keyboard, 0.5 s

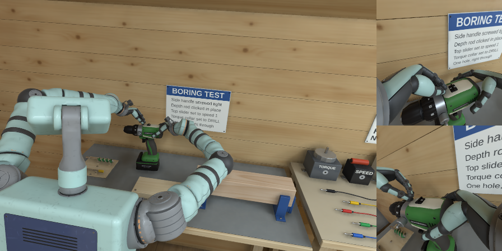R -137 557 1066, -85 53 4, 5 0 100, 74, tips 12 -4 104, 18 82 106, 4 83 105. L -198 509 1070, 64 77 -3, -4 0 -100, 0, tips 10 -37 105, 19 -40 104, 3 -43 106. Base. Camera 776, 2 43 90, 100 -5 0

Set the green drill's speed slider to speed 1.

R> x23 thumb 0 9 0 index 0 -7 0 middle 0 -8 0
